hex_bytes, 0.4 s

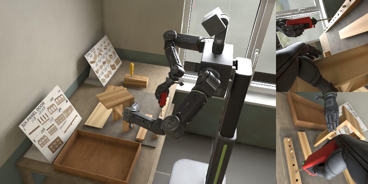R 178 1089 1444, 0 100 0, -92 0 -40, 35, tips 12 16 104, 17 64 105, 2 64 105, -10 64 102, -24 65 92. L -32 1116 1346, -46 57 67, -83 0 -57, 81, tips 13 10 103, 18 -89 104, 3 -90 106, -11 -90 102, -24 -88 86. Base. Camera 2134, 1 58 81, 100 -2 0

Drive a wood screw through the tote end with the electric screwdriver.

800800800800800800BD98008008008008008008008008008008008008008008007EA7FF8F38117E87F0000800800800800800800800800800800800800800800800800800800
